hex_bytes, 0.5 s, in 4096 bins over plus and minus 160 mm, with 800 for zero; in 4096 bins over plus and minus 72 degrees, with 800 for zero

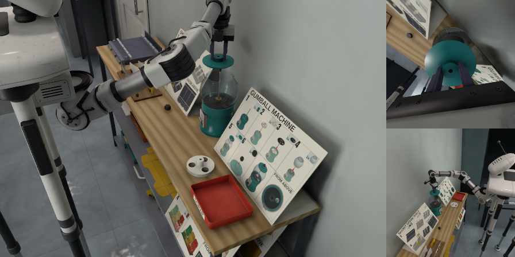R 100 559 1206, 1 100 -1, 99 -1 -15, 37. Camera 909, 0 60 80, 100 0 0

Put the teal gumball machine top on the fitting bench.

42D4B7A8B8098037A6FFF
